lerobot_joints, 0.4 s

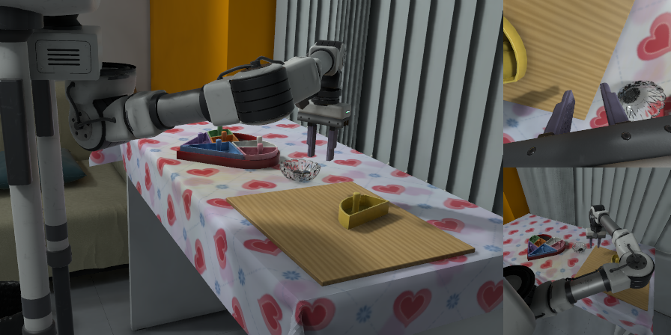R joints 47 105 -83 104 -74 93 14, 721 58 105, 0 1 -100, -70 72 0, 37. Torso joints 619. Base. Camera 284 -1081 456, 22 92 -31, 97 -22 4
{"j1.pos": 47.0, "j2.pos": 104.8, "j3.pos": -82.7, "j4.pos": 103.7, "j5.pos": -73.9, "j6.pos": 93.0, "j7.pos": 13.8, "grip.pos": 34, "t1.pos": 619.0, "forward.pos": 0.0, "left.pos": 0.0, "turn_left.pos": 0.0}

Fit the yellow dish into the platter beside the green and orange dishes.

{"j1.pos": 57.5, "j2.pos": 103.4, "j3.pos": -83.3, "j4.pos": 98.4, "j5.pos": -75.8, "j6.pos": 94.3, "j7.pos": -7.6, "grip.pos": 34, "t1.pos": 617.4, "forward.pos": 0.0, "left.pos": 0.0, "turn_left.pos": 0.0}
